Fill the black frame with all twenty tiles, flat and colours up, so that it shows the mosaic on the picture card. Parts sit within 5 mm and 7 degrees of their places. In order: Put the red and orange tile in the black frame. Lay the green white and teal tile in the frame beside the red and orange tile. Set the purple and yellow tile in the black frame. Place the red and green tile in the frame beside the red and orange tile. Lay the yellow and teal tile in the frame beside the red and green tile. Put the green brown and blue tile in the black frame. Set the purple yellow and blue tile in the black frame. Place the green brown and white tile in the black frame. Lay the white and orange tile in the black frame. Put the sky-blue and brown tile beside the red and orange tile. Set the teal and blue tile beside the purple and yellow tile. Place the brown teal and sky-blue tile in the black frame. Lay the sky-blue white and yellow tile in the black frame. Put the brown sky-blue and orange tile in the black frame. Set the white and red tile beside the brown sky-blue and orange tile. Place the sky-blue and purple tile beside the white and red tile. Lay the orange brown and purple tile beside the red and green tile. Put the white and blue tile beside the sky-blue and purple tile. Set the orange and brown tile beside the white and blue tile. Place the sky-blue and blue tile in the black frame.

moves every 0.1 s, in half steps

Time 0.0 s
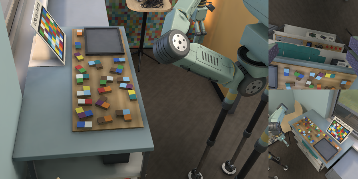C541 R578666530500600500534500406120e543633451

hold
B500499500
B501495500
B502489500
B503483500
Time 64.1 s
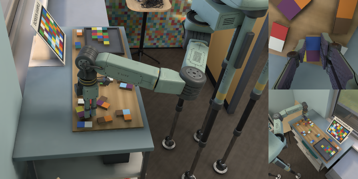C541 R475709450500600500544500410027e564663443

R501452518500502500500
R500460539500504500500e494464506
R501474572500506500500e495458508
R501482602500508500500e489464509
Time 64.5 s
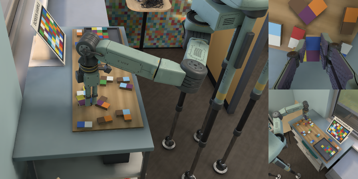C541 R475701460500600500541500409027e563656444

R502494620500508500500e477484509
R500498628502508499500
R501500630502508499500
R501500630502510499500
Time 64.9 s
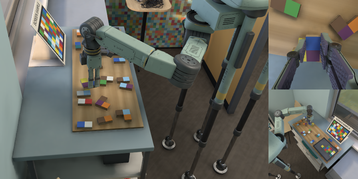C541 R475701486500600499535499406027e557653447

R502500634500510500500
R503500632500510500500
R502500634503510501500
R502500634503510501500
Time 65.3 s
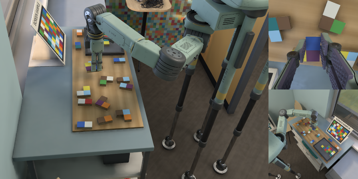C541 R476701510500600499529499404027e544651453

R500500631503508501500
R501500630500510500500
R501500630500510500500
R503500632502510499500
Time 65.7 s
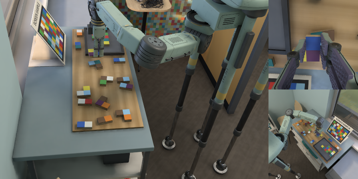C541 R476701541500600499522499402027e528648464

R501500630503508501500
R502502627503508501500
R503506617501508502500
R501512595500506500500
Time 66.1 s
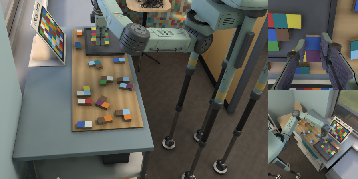C541 R477702565500600499516499401027e514646481

R501514563500504500500
R498512536503504501500
R499508514
R500504504
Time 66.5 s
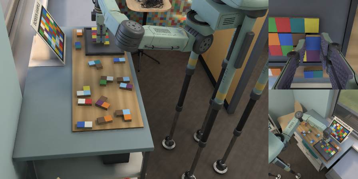C541 R477704572500600500514500401027e510647488

hold
hold
R499504498
R499508498
R497512499
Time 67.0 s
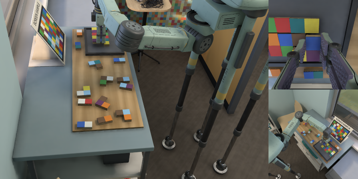C541 R477705572500600500514500401027e510648488

R500514500
R502512503
R506510506
hold
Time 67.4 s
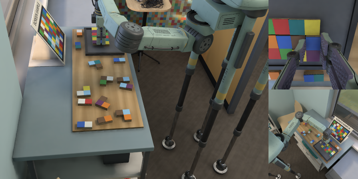C541 R477707573500600500514500401027e509649488

hold
R500500500
hold
R500500500500498500510
R500500500500498500505
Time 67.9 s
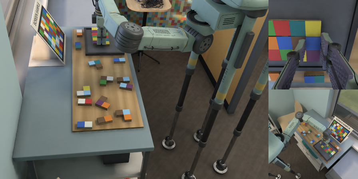C541 R478708573500600500515500401029e509649488

hold
hold
R500498500
R500488500
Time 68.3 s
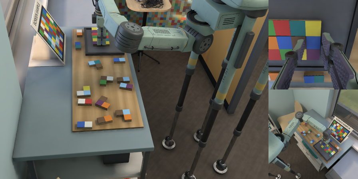C541 R478707573500600500515500401032e509649488

R499478498
R501478486500502500500
R504486467500504500534
R508494437500504500500
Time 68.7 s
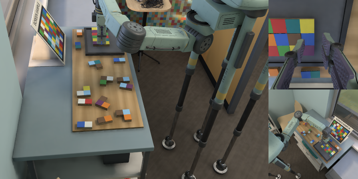C541 R478704569500600500513500401035e511647486

R512498411500506500500
R513498394499506498500
R513500387499508498500
R513500387499508498500
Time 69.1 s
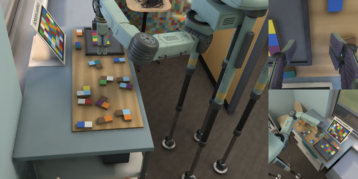C541 R480703550500600500510500400064e522649470

R514500384500508500500
R512500385498506501500
R512500385497506499500
R512502385499508498500
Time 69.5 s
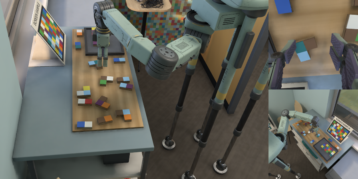C541 R483703524500600500504500400066e538652456

R513504390499508498500
R511508402498506501500
R510514419498504501500
R506518445499504498500
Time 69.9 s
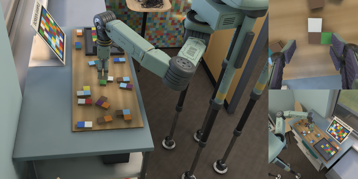C541 R485705505499600500500500400066e553657447

R504516467
R502510487
hold
R500500500
hold
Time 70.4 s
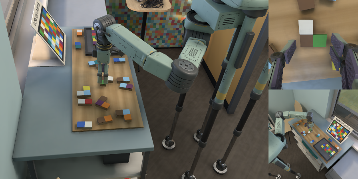C541 R486707502500600500499500400066e556658446

hold
R500510500
R500520500
R498524501
R498520501
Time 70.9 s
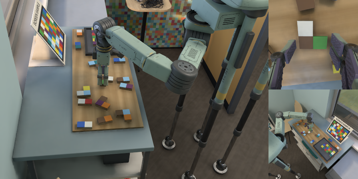C541 R485710502500600500499500400066e556659446

R500514500
hold
hold
R500500500500500500482
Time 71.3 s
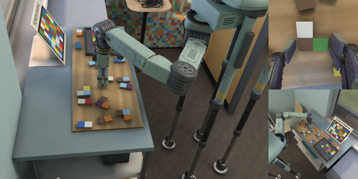C541 R485712502500600500499500400066e556660446

hold
hold
hold
hold
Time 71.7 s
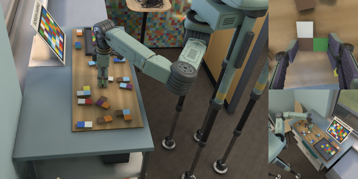C541 R485712502500600500499500400056e556660446

hold
R500496500
R500478500500500500490
R499460503
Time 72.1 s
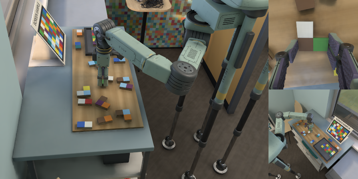C541 R485711502500600500499500400055e556660446

R496454516
R487460533500498500500
R476472561500496500500
R469484584500492500500
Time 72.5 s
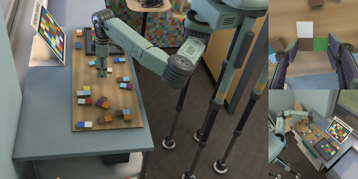C541 R483703508500600500500500400055e550655449

R463492604500492500500
R461498610501492502500
R461500613501492502500
R462502612501490502500
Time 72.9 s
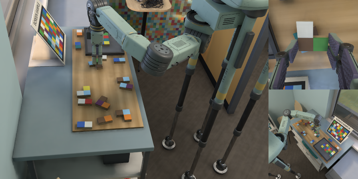C541 R477702527500600500505500400055e532651460

R459500614501490502500
R460502608501492502500
R466506595501494502500
R471512580501494502500
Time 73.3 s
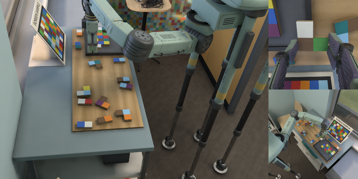C541 R468702552500600500512500401055e517649477

R481514554
R488514531500496500500
R496508512500498500500
hold
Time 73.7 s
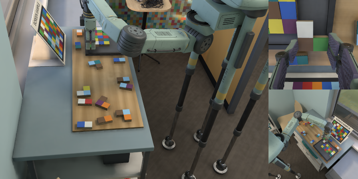C541 R465705560500600499515499401055e512650483

R500500500
hold
hold
hold
R500504500
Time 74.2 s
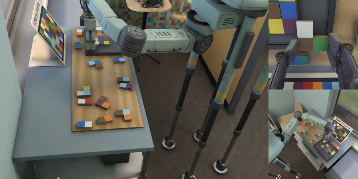C541 R465705560500600500514500401055e512650483

R499510498
R499512498
R500510500
R501510502
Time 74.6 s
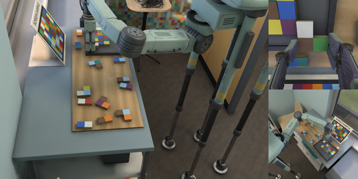C541 R465707560500600500514500401055e512651483

R502510503
R501512502
R500512500
R497510499
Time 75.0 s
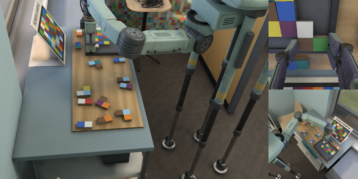C541 R465709560500600500514500401055e511652483

hold
R497502499
hold
hold
R498502501500500500510
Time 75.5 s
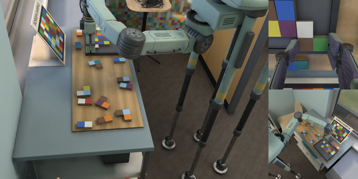C541 R465710560500600500514500401055e511652483

R498502501500500500507
R500500500
hold
R500492500
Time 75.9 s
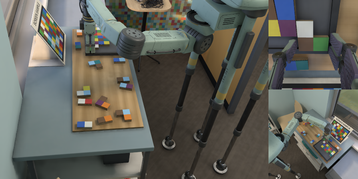C541 R465710560500600500515500401062e511653483

R500482500
R496472509
R488472523
R474480551500500500504
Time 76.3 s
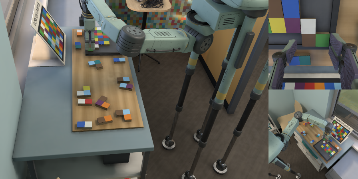C541 R464705562500600500515500401062e510650485

R460488580
R448494604500498500500
R442500617
R444506613
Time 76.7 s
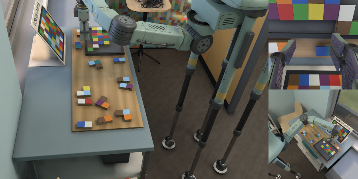C541 R454703581501600500515500401067e502650505

R451512600499498503500
R463516574
R477518547
R485514525
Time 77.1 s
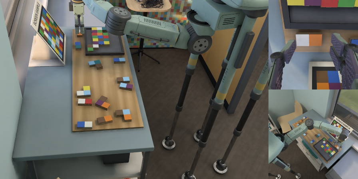C541 R447706597501600499516499401067e498653524

hold
hold
hold
R498512501
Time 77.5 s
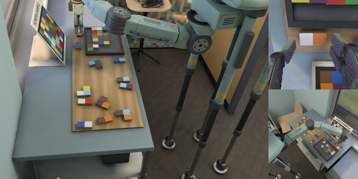C541 R446707598500600499516499401067e498653525

R498522501
R498524501
R500518500
R500510500
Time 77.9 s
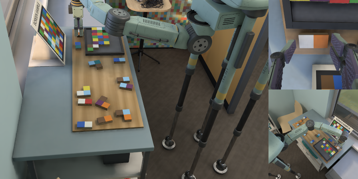C541 R445711599500600499516499401067e497655525

R500504500500500500482
hold
hold
R500500500
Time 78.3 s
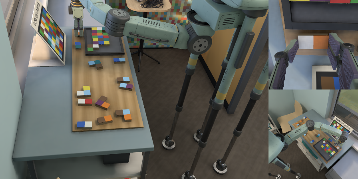C541 R445712599500600499516499401056e497655525

hold
hold
hold
R500500500500500500490
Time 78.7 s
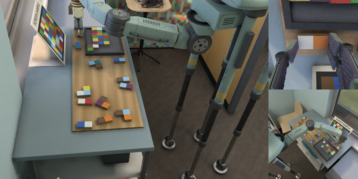C541 R445712599500600499516499401055e497655525

R500496500
R500480500
R500460500500498500500
R503452498500490500500
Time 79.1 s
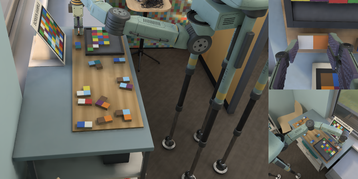C541 R445708599500600499517500401055e498653525

R506458494500476500500
R509474488500454500500
R513484483500432500500
R517492478500420500500
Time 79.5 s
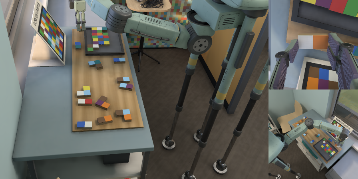C541 R447702596500600499545500411055e499649523

R517496478500416500500
R516500476502414499500
R518502475502412499500
R518500475500410500500
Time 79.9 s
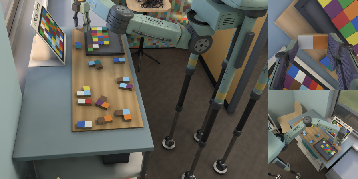C541 R451701592500600500588500452055e500647516

R517500478499412498500
R517500478499412498500
R518500475500412500500
R519498477500412500500
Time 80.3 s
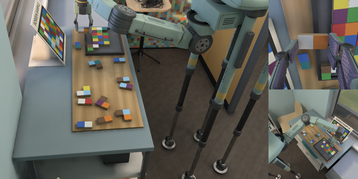C541 R454701588500600500600500505055e502643511

R517500478500412500500e516474476
R517500478500410500500e511492472
R516500476500412500500e509502469
R516500476502412499500
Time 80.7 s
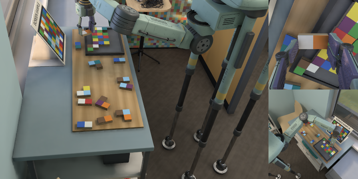C541 R458701582500600500574500568055e505641505

R519500477501412497500e510498473
R519500477499412498500e508506472
R517504478499414498500e511500472
R514508480500424500500e513490478
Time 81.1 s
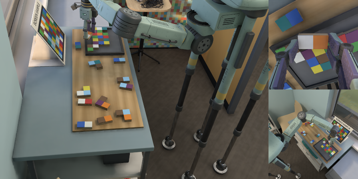C541 R461701578501600500521499598055e507641499

R513510483500438500500e507500481
R509512488500458500500e500518484
R506514494500474500500e496524489
R501510497499488498500e497516495
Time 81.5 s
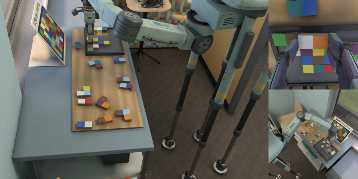C541 R463704575500600501487499599055e507643496

R500504500500496500500
hold
hold
R503502501
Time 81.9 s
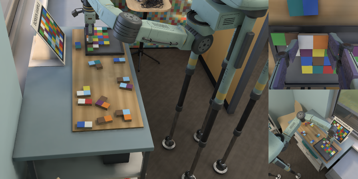C541 R463704575500600501485499599055e507643496

R503508501
R503512501
R500514500
R502514499
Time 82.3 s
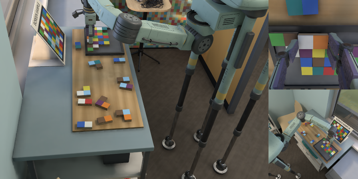C541 R464706575500600501486499599055e507644495

R502512496
R502506496
hold
hold
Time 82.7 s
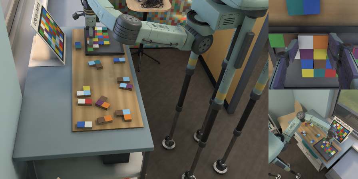C541 R464708574500600501486499599055e507645495

R500500500500500500510
R500500500500500500505
hold
hold
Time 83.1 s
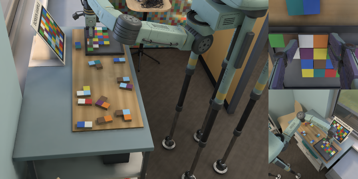C541 R464708574500600501486499599060e507645495

R500498500
R500488500
R503476498500498500500
R510478485500490500500
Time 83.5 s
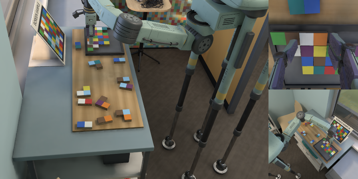C541 R464706574500600501485499599060e508644495

R520484467500478500506
R537492438500460500500
R554496416499444498500e551496418
R566498397499430498500e566508400
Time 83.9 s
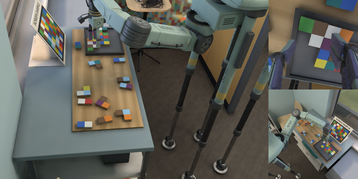C541 R473703561500600501455500589066e515641484

R569500393500428500500e580502400
R571500389500426500500e596486404
R573500388501424497500e601502408
R572500387501424497500e604518414
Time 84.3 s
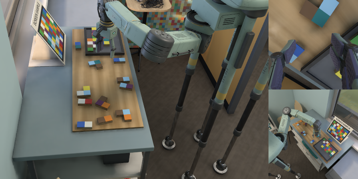C541 R487703538499600501416499555066e533640463

R568502389499426498500e612514423
R572502387499424498500
R569502393499428498500
R560508405499436498500
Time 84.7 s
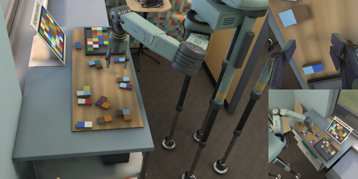C541 R501704516499600501400499505066e559641449

R548514422501448497500
R535518446501464497500
R521516466499478498500
R510510485
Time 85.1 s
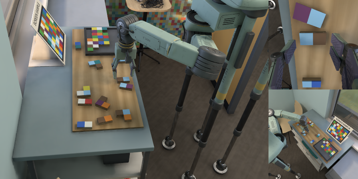C541 R508707506499600501402499482066e575641445

hold
hold
R500510500e496510498
R500522500
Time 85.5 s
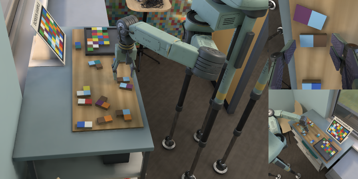C541 R508708505500600500402500482066e575642445

R500524500500498500500
R500516500
R500508500500500500500
R500504500500502500482
